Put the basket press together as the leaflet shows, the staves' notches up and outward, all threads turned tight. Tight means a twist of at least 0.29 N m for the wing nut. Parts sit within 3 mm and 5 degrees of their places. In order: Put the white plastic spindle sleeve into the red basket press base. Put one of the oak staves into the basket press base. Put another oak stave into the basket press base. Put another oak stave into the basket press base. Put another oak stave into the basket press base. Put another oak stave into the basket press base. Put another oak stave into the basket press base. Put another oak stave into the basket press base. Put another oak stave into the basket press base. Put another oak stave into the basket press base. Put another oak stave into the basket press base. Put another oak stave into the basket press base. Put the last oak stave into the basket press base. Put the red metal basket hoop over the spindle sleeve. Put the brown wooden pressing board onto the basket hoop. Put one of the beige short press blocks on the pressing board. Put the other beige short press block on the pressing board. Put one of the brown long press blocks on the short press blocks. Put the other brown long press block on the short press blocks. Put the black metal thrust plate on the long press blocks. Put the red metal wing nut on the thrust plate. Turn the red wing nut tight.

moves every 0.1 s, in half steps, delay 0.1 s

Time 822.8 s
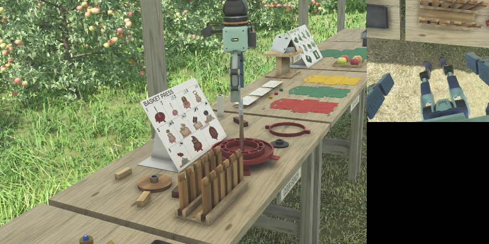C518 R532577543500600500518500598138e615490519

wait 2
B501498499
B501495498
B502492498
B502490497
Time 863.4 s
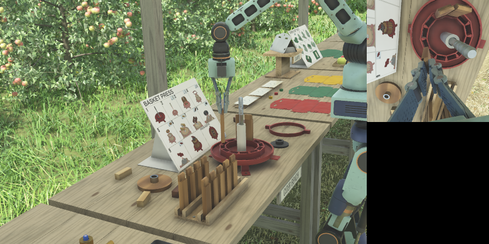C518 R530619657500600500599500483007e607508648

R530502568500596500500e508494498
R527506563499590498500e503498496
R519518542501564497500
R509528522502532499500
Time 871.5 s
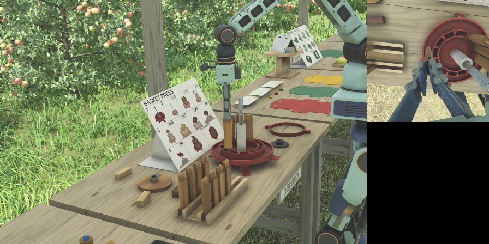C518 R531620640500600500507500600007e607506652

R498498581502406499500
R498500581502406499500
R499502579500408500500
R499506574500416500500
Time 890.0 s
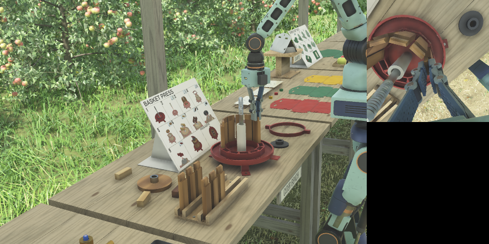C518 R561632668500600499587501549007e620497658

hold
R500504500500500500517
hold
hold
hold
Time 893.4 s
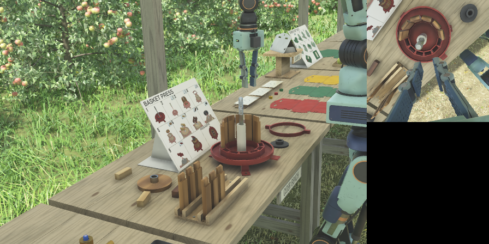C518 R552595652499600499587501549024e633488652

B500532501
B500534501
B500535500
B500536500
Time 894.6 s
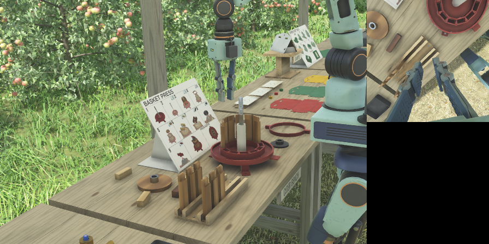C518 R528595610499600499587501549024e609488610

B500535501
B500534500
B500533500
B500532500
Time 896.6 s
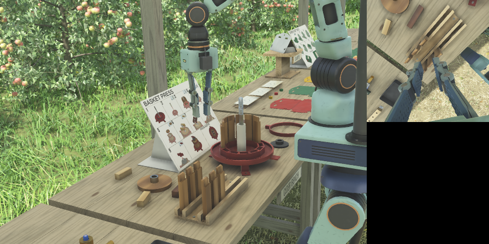C518 R507597576500600500591501541024e587488574

R484552512499582498500
R481568512499588498500
R480582514500588500500
R486596512500574500500
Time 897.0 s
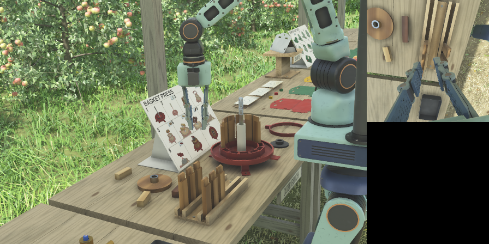C518 R503610579501600499598499481027e578491569

R488602508501554502500
R494582505501530502500
R499550503501510502500
R500522500
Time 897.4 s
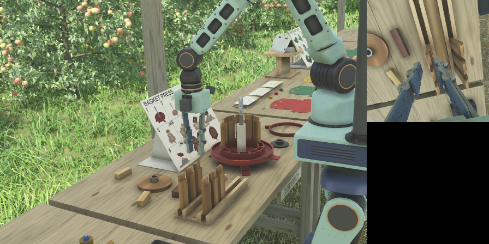C518 R501629580501600500586499449027e564498563

hold
R502500499500500500500
hold
R500502500
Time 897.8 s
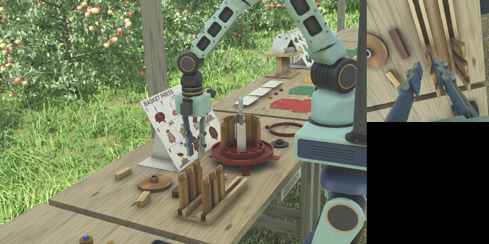C518 R502631580500600500586500448027e562499563

R500518500
R502534499500498500500
R502542499
R501538497
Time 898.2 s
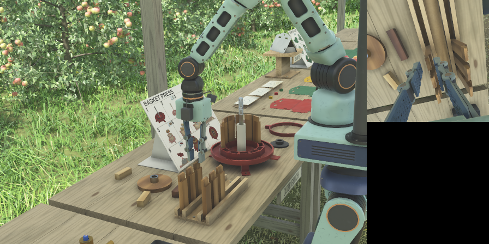C518 R502636580500600500586500449027e560501563

R500524500
R500508500
hold
R499498498500500500473
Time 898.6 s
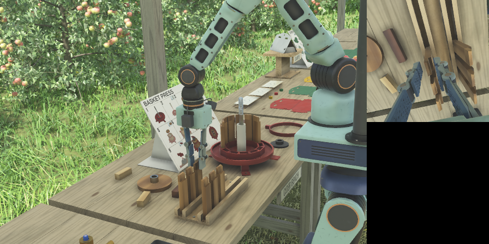C518 R502640580500600500586500449027e557503562

Re500502491
R500500500
hold
hold
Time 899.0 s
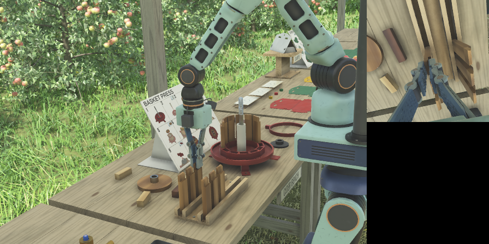C518 R502640580500600500586500449008e557503561

hold
hold
hold
R500482500
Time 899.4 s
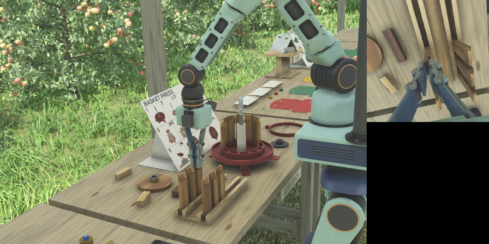C518 R502640580500600500586500449007e557503561

R502462504
R511440513500498500500
R523428529500494500500
R546442557500488500500
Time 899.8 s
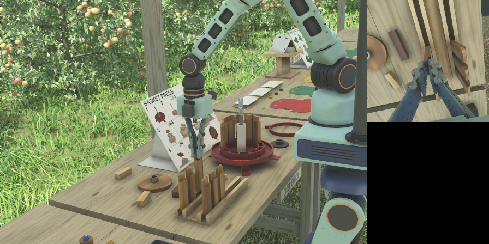C518 R503630582500600500587500450007e562500562

R566468583499484498500
R573486598501482497500
R576492599501482497500
R578494598502482499500
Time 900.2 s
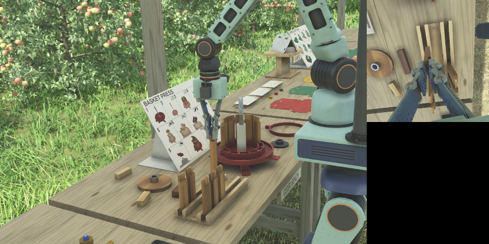C518 R518623600500600500592500461007e574492573

R577496600502482499500
R577496600502482499500
R577494600502482499500
R576494599502482499500
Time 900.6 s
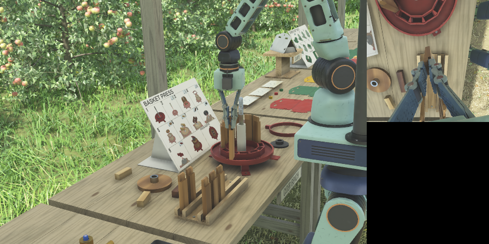C518 R535622622499600500597500474007e582489582

R577494600501482497500
R576494599501482497500
R575494597502482499500
R571498594502482499500
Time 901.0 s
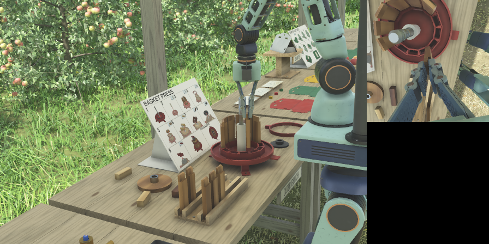C518 R552620643500600499599500488007e585488589

R565504586502484499500
R542516557502488499500
R520524526
R505518506
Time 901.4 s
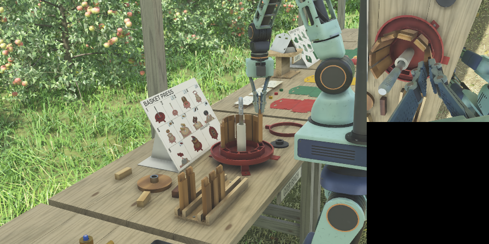C518 R564622658499600499600501498007e582491598

hold
R500500500
hold
hold
R497506499499498498500
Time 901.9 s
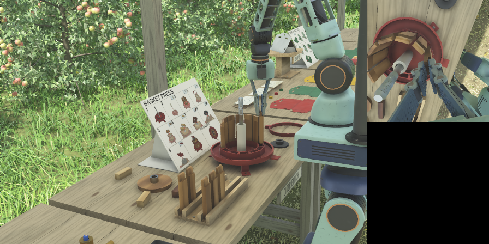C518 R564624659500600500600500498007e580491599

R496514497
R496518497
R499518498
R500520500e479510508
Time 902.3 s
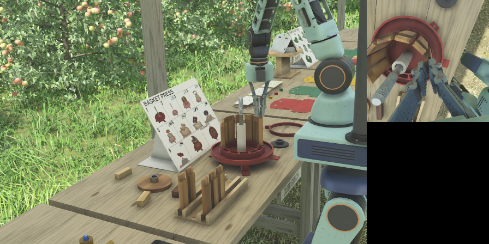C518 R564626659501600499600499499007e578492600

R500524500
R500524500
R501518502
R500508500
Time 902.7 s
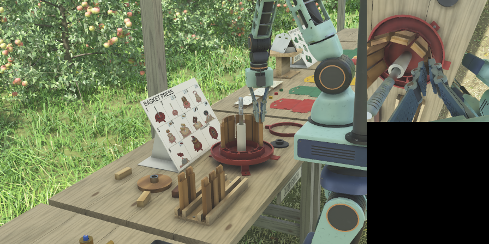C518 R564632659501600500600499499007e574495602

hold
hold
R500504500500500500517
hold
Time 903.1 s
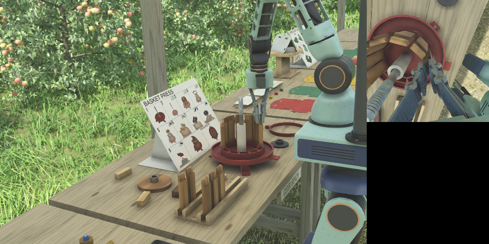C518 R564632659501600500600499499007e573495603

R500502500
hold
hold
hold
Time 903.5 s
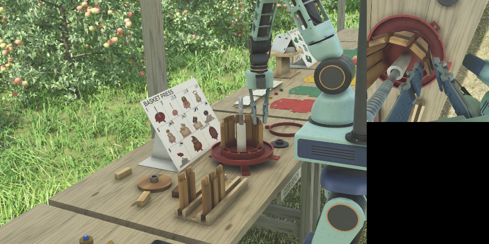C518 R564633659501600500600499499024e573495603

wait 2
R500482500
R500466496500498500500
R497462477500484500500
R497470453500464500500
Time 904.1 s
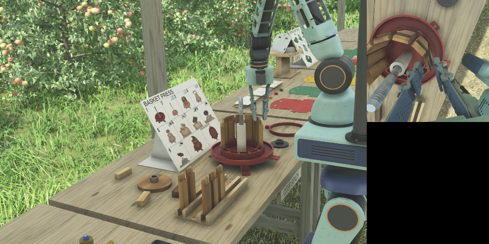C518 R564628658500600500600500501024e576493601

R491484419499440498500
R483496394499420498500
R469500388498412501500
R456502385498408501503
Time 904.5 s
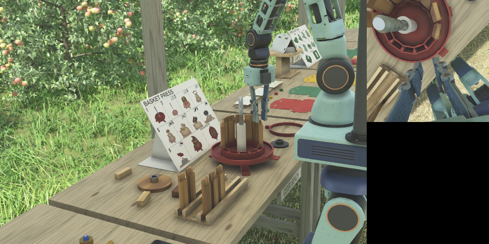C518 R560625639501600500587499550024e588488592

R445502389498406501500
R437502391498406501500
R434500394498408501500
R431500393498408501500
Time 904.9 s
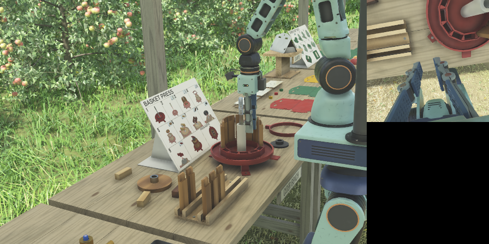C518 R548625615501600501533499594027e594486586

R429502392497408499500
R431502393497408499500
R430502394496406502500
R432502395496408502500
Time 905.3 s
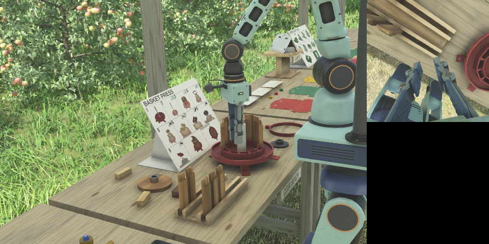C518 R533625591501600501463499593027e588487581

R436504402496416502500
R444508414498428501500
R463520444498452501500
R482528473498478501500e467514487
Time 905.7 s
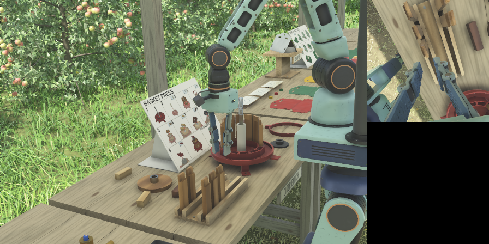C518 R520627571500600501417500555027e579490577

R494518492496494502500e482508491
R497506499e495502498
hold
hold
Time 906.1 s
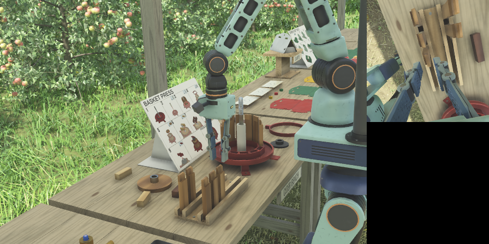C518 R519630570500600500414500550027e574492575

R500518500
R502536499
R502544499499500498500
R500540500
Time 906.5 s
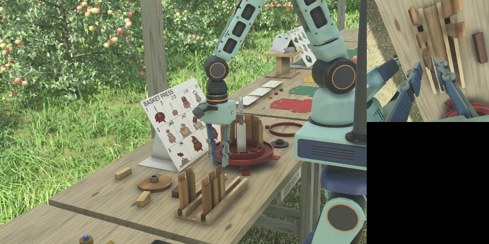C518 R519636570500600500414500551027e571493575

R498524501
hold
hold
R500500500500500500473
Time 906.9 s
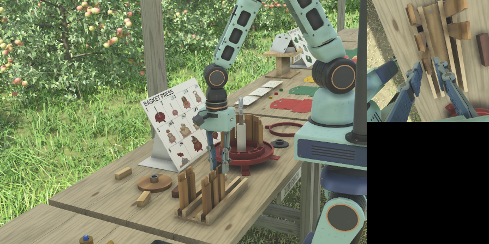C518 R519640570501600499414501551027e566496574

R500500500
hold
hold
hold
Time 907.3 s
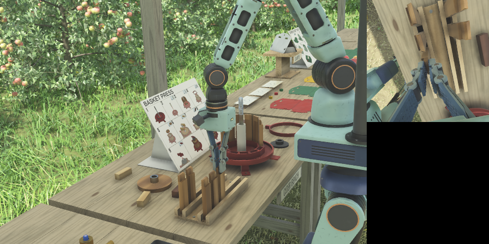C518 R519640570501600499414501551008e566496574

hold
hold
hold
R500480500
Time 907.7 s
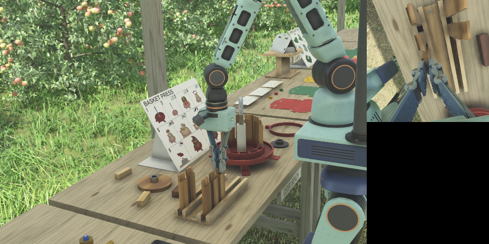C518 R519640570501600499414501551007e566496574

R502462504
R510454520
R520456539
R537466571
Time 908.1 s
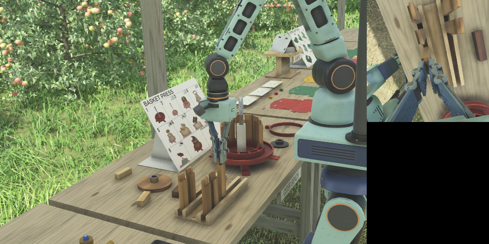C518 R520632573500600499414501551007e572492576

R553478599
R558484612
R560486616
R559486614
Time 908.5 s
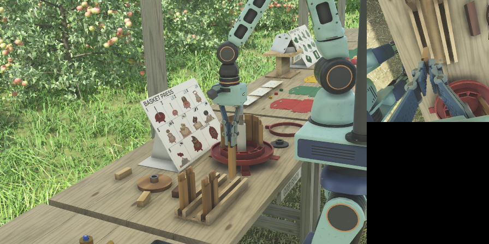C518 R532627594500600498414501551007e584488583

R560486616504500500500
R560486616
R560484616
R558484616
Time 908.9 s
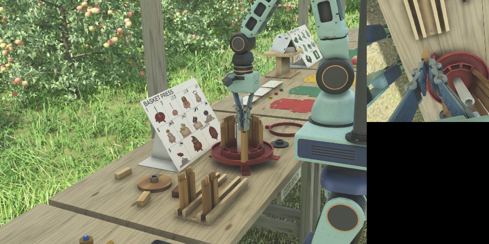C518 R545623619499600499414500551007e592487587

R557486615
R556490608
R553494601
R535510570
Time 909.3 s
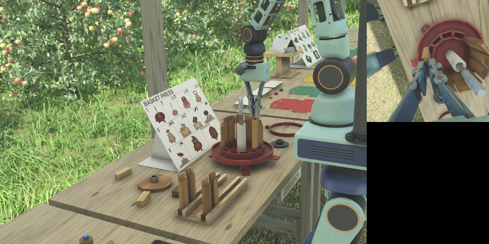C518 R558621643499600499414500551007e593487592

R515522535
R504518512
hold
R500500500
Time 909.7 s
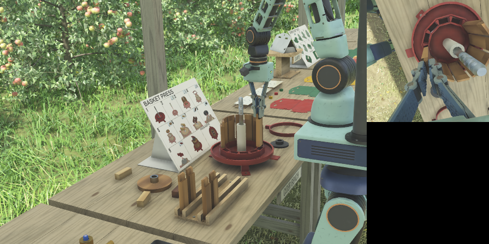C518 R561624650500600500414500551007e589489598

hold
hold
R499506498499502498500
R499514498
R497518499
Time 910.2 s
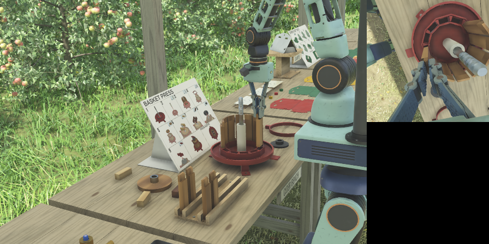C518 R562624650500600500414501551007e589489598

R500518500e479508506
R500522500e478508509
R500524500
R500522500
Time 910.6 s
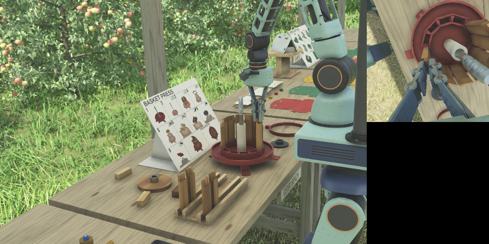C518 R561629650501600499414501551007e585490600

R500518500
R500510500
hold
hold
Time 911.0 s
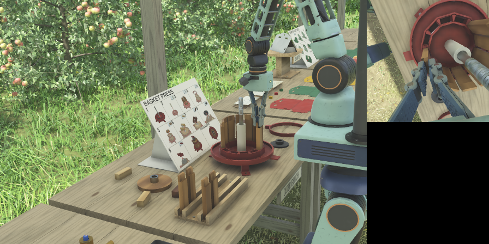C518 R561632650501600499414501551007e582492602

R500502500499500498517
hold
hold
hold
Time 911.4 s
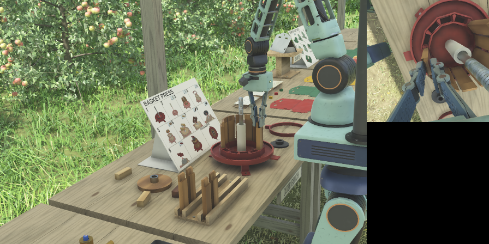C518 R561633650501600499414502551019e582492603

hold
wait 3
R500482500
R498466496
R483462479
